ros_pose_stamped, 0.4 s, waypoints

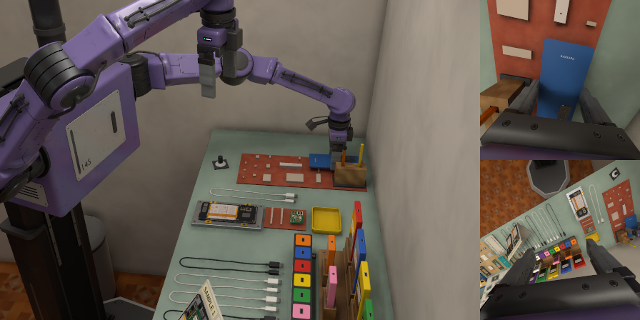R 420 60 493, 0 0 -100, 0 100 0, 94. L 586 557 32, 1 0 -100, -29 96 0, 74. Base. Camera 837 -819 955, -32 76 -56, 92 39 0
right_pose: {position: {x: 0.4199, y: 0.0603, z: 0.4930}, orientation: {x: 0.000, y: -1.000, z: 0.000, w: 0.000}}
right_gripper: {position: 0.0940}
left_pose: {position: {x: 0.5860, y: 0.5568, z: 0.0315}, orientation: {x: -0.146, y: 0.989, z: 0.000, w: 0.003}}
left_gripper: {position: 0.0737}
base: {forward: 0.0000, left: 0.0000, turn_left: 0.000}

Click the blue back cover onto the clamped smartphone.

right_pose: {position: {x: 0.4194, y: 0.0599, z: 0.4932}, orientation: {x: 0.000, y: -1.000, z: 0.000, w: 0.000}}
left_pose: {position: {x: 0.5129, y: 0.5311, z: 0.0570}, orientation: {x: -0.146, y: 0.989, z: 0.000, w: 0.002}}
left_gripper: {position: 0.0665}
